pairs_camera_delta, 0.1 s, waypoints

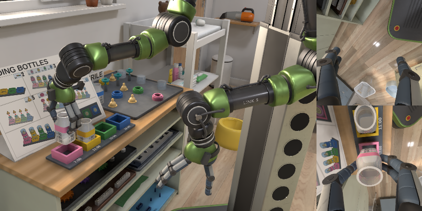R -294 63 961, -4 91 42, 86 25 -45, 44, tips 0 -31 145, 12 31 146, -12 31 146. L 74 222 841, -34 87 34, 92 25 29, 126, tips 0 75 145, 12 -74 147, -12 -74 147. Base. Camera 592, 5 -91 -41

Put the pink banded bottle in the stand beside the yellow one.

R: position x=+0 y=+5 z=+2 rotation rx=-0.2 ry=+0.2 rz=+0.4 grip=-14 thumb thumb_x=+0 thumb_y=+15 thumb_z=-4 index index_x=+0 index_y=-13 index_z=-3 middle middle_x=+0 middle_y=-13 middle_z=-3 | L: position x=+0 y=+0 z=+0 rotation rx=+0.2 ry=-0.3 rz=+0.0 | base forward=+0 left=+0 turn_left=+0.0
